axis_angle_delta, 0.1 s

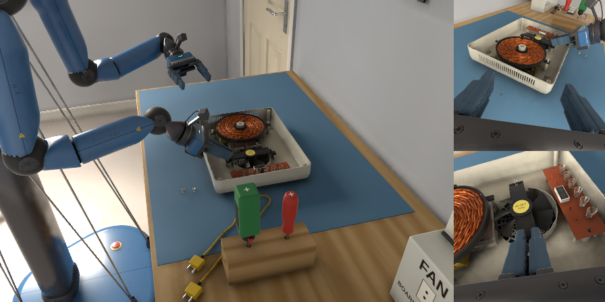R 513 -161 55, 81 -9 -58, -11 -99 0, 8. L 486 179 139, 34 -87 -35, -93 -36 0, 94. Base. Camera 322 -1040 690, 18 80 -57, 97 -24 -3

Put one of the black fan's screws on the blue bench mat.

right position: 0.0 0.0 0.1; gripper: 0.0
left position: 0.0 0.0 0.0
base: 0.0 0.0 0.0
